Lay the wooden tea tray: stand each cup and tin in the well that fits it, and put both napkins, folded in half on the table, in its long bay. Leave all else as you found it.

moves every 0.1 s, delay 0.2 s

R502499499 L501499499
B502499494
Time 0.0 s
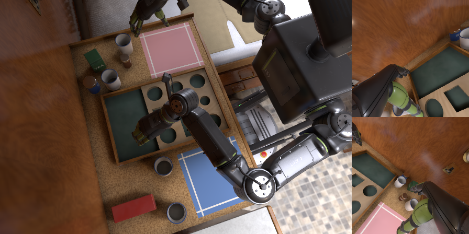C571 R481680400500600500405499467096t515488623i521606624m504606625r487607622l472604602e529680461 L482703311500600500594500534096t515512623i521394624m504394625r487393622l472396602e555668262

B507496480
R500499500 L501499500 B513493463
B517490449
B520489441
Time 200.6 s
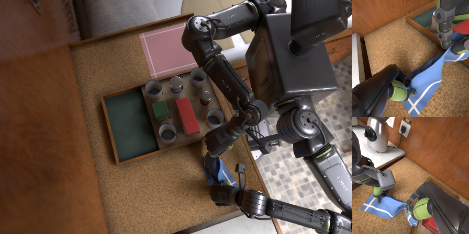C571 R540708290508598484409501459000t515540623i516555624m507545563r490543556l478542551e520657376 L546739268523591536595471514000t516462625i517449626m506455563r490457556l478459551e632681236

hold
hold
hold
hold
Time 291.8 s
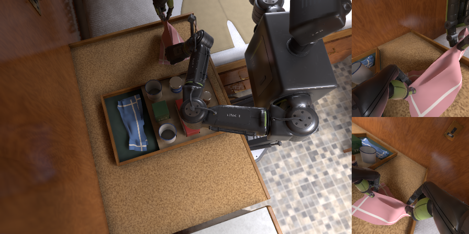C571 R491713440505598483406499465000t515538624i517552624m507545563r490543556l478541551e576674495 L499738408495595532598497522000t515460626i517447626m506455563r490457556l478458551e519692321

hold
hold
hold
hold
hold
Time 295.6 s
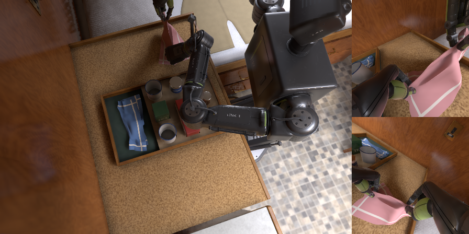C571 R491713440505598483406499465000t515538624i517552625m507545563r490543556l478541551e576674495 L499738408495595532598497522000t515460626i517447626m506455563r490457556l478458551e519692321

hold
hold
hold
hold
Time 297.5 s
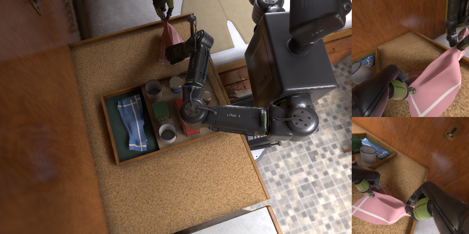C571 R491713440505598483406499465000t515538624i517552625m507545563r490543556l478541551e576674495 L499738408495595532598497522000t515460626i517447626m506455563r490457556l478458551e519692321

hold
hold
hold
hold
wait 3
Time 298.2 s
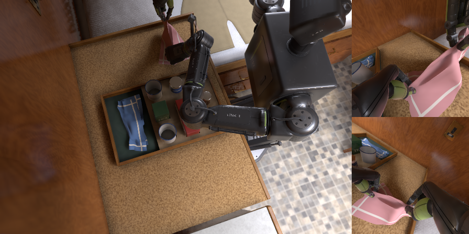C571 R491713440505598483406499465000t515538624i517552625m507545563r490543556l478541551e576674495 L499738408495595532598497522000t515460626i517447626m506455563r490457556l478458551e519692321

L501496497500499500500
L502492496499499500500
R501500498 L502486494498500500500
R501501497 L503481492497500500500
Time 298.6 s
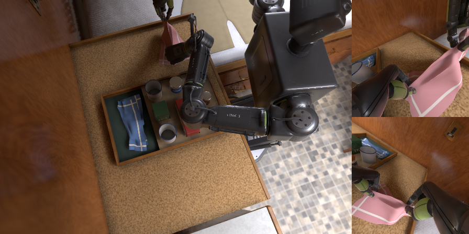C571 R491713440505598483406499465000t515538624i517552625m507545563r490543556l478541551e576674495 L500737407495595532597497523000t515460626i517447626m506455563r490457556l478458551e519691321

R501501497501499500500 L504476490496500500500
R501501497 L504473489496500500500t502476491e497480500
R501501497 L504473489496499500500e497471501
R501501497500499499500 L504473489495499500500e497462500
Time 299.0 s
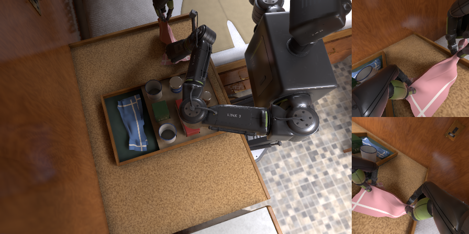C571 R491714440505599484407499464000t515538624i517552625m507545563r490543556l478541551e575674495 L501727403495596527597498523000t515460626i517447626m506455563r490457556l478458550e517685320

R501501498 L504476490496500500500e499464500
R501500498 L503481492497500500500e500477499
L502489495498500500500e501488502
Le501496503
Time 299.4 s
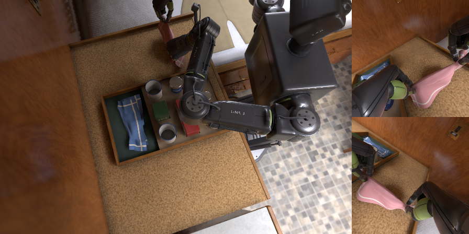C571 R491715439507598484407500463000t515538624i517552625m507545563r490543556l478541551e575674495 L502717399495598522597500524000t515459626i517447626m506455563r490457556l478458550e517671319

R501499499 L501498499
hold
hold
hold
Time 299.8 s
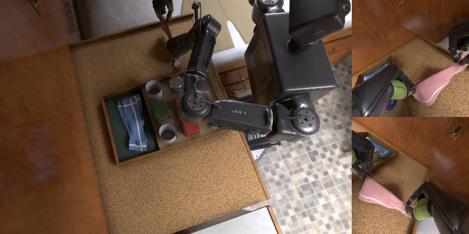C571 R491715439507598484407500463000t515538624i517552625m507545563r490543556l478541551e575675495 L502717399495598520597500524000t515459626i517447626m506455563r490457556l478458550e517670319

hold
hold
hold
hold
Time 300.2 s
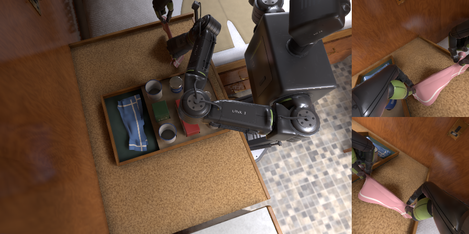C571 R491715439507598484407500463000t515538624i517552625m507545563r490543556l478541551e575675495 L502717399495598520597500524000t515459626i517447626m506455563r490457556l478458550e517670319

hold
hold
hold
hold
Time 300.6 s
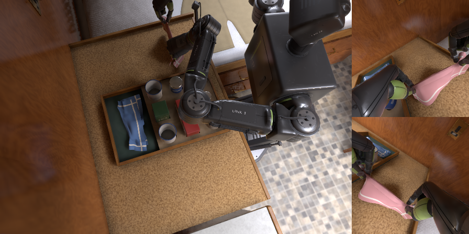C571 R491715439507598484407500463000t515538624i517552625m507545563r490543556l478541551e575675495 L502717399495598520597500524000t515459626i517447626m506455563r490457556l478458550e517670319

hold
hold
hold
hold
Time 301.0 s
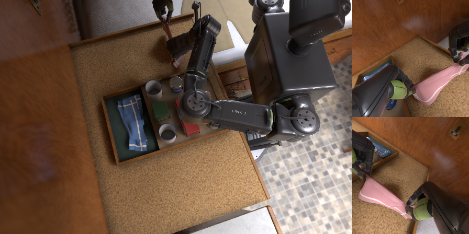C571 R491715439507598484407500463000t515538624i517552625m507545563r490543556l478541551e575675495 L502717399495598520597500524000t515459626i517447626m506455563r490457556l478458550e517670319

hold
hold
hold
hold
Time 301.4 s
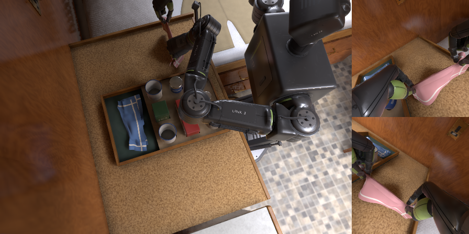C571 R491715439507598484407500463000t515538624i517552625m507545563r490543556l478541551e575675495 L502717399495598520597500524000t515459626i517447626m506455563r490457556l478458550e517670319

hold
hold
hold
hold
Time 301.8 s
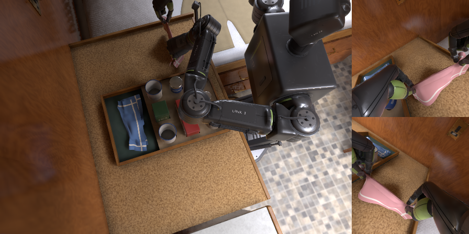C571 R491715439507598484407500463000t515538624i517552625m507545563r490543556l478541551e575675495 L502717399495598520597500524000t515459626i517447626m506455563r490457556l478458550e517670319

hold
hold
hold
hold
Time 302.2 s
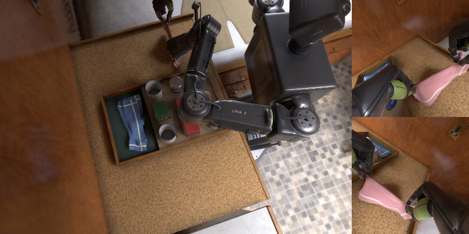C571 R491715439507598484407500463000t515538624i517552625m507545563r490543556l478541551e575675495 L502717399495598520597500524000t515459626i517447626m506455563r490457556l478458550e517670319

hold
hold
hold
hold
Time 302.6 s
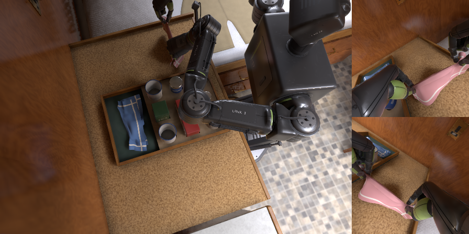C571 R491715439507598484407500463000t515538624i517552625m507545563r490543556l478541551e575675495 L502717399495598520597500524000t515459626i517447626m506455563r490457556l478458550e517670319

hold
hold
hold
hold
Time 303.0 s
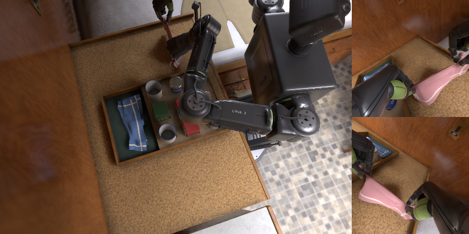C571 R491715439507598484407500463000t515538624i517552625m507545563r490543556l478541551e575675495 L502717399495598520597500524000t515459626i517447626m506455563r490457556l478458550e517670319

hold
hold
hold
hold
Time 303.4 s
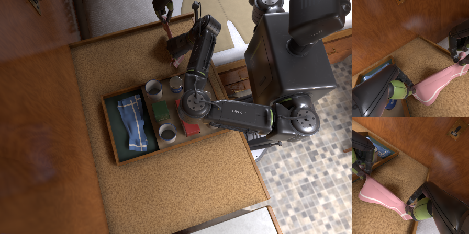C571 R491715439507598484407500463000t515538624i517552625m507545563r490543556l478541551e575675495 L502717399495598520597500524000t515459626i517447626m506455563r490457556l478458550e517670319

hold
hold
hold
hold
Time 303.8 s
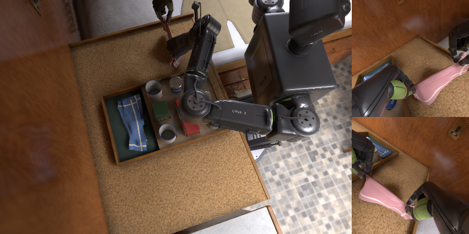C571 R491715439507598484407500463000t515538624i517552625m507545563r490543556l478541551e575675495 L502717399495598520597500524000t515459626i517447626m506455563r490457556l478458550e517670319

hold
hold
hold
hold
